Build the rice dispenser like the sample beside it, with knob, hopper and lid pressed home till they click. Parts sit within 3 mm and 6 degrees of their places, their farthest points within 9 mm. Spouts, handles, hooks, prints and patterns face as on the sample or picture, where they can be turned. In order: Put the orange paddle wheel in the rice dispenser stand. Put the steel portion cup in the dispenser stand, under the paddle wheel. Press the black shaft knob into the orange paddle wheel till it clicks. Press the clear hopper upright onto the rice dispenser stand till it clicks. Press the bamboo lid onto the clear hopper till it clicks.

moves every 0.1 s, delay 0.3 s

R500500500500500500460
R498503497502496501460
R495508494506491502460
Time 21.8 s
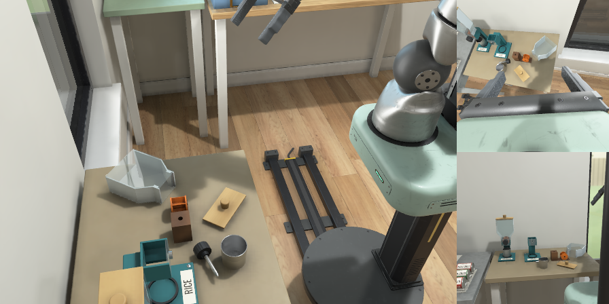C543 R507596447439570463457509590110e626526448

R491513490510485504470
R489518486514479505500
R488520484516476506500
R487521483516475506500
R487521483516475506500
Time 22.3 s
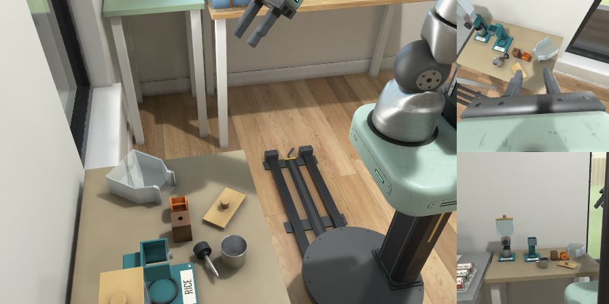C543 R504602443444573461437494578040e619524450

R487521484516476507500
R487521485516476507500
R487521485516475506500
R487521485516475506500
R487520484516475506500
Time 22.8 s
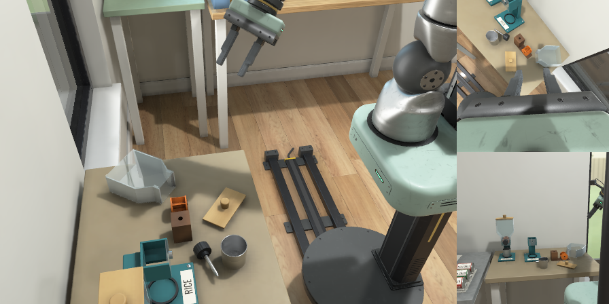C543 R497614433454579460412466534040e602523450

R487520485517476507500
R487521485516476507500
R487520485516475506500
R486521485516475506500
R486521485516476506500
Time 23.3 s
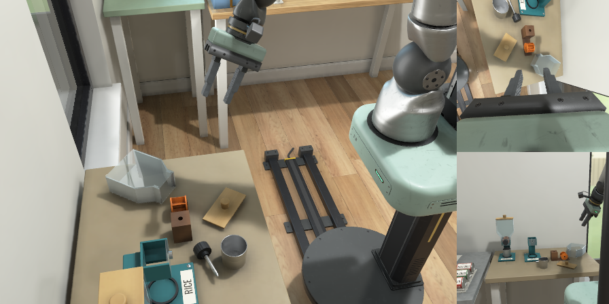C543 R489625425462586466414453478040e587524447

R486520486516476507500
R486520486516476507500
R486520486516476506500
R486520485516476506500
R485520485516476506500
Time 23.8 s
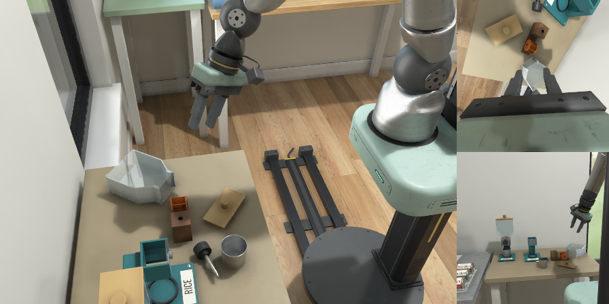C543 R481637417465591477443460428040e573528441

R485520486516475507500
R485520486516475507500
R486521486516476506500
R486526486516477506500
R489526490512483505500
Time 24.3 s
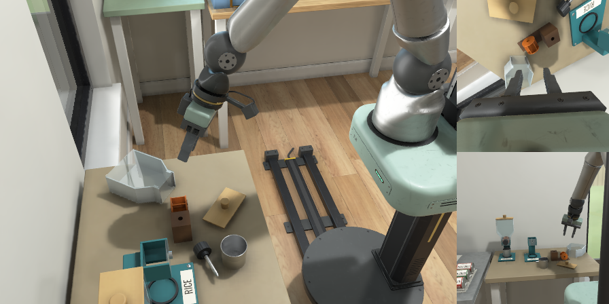C543 R473648409462592488489483402040e561534433

R495522495506492503500
R498514499502497501500
hold
hold
hold
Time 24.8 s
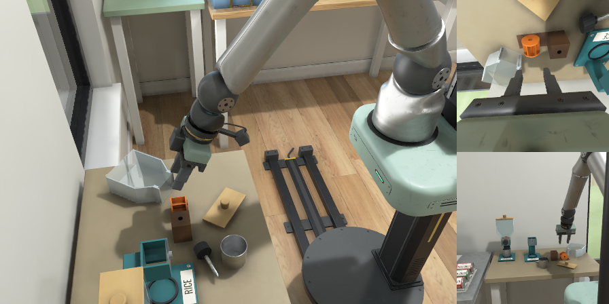C543 R468661404458591494516501401040e553541423

R500502500500500500492
R500512500
R500523500
R500530500
R500531500501501501500
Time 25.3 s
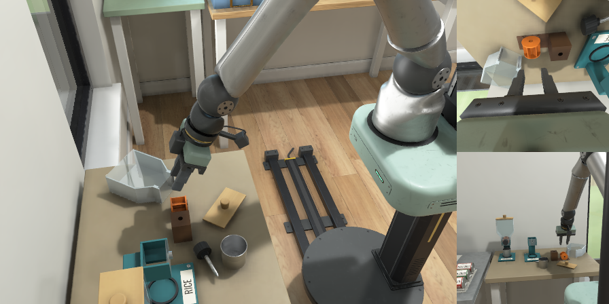C543 R468663404458591494517501401032e551542423

R500524500
R501515500500500500500
R501506501
R500502500
hold
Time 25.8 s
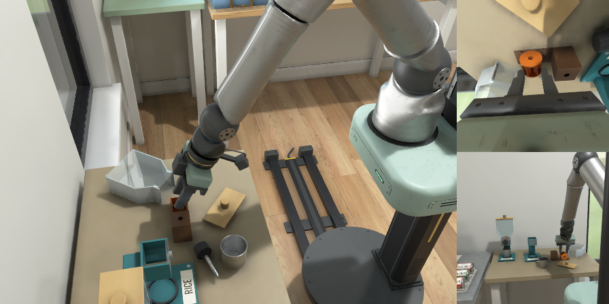C543 R468677404458591495516502401032e545550417

R500500500500500500486
hold
hold
hold
R500500500500500500495
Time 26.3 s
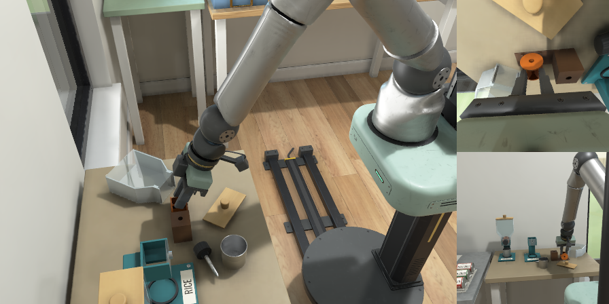C543 R469677404458591495516502401022e544550417

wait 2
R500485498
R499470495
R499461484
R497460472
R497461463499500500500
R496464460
